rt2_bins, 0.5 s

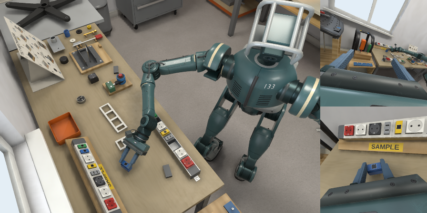R 655 -329 824, 83 -6 -55, -7 -100 -1, 38. L 352 438 1036, 71 -70 -7, -69 -71 15, 110. Base. Camera 993 107 1893, -51 -36 -78, -56 83 -2

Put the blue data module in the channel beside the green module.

0 67 123 152 128 126 196 181 128 128 128 128 128 128 0 128 128 128
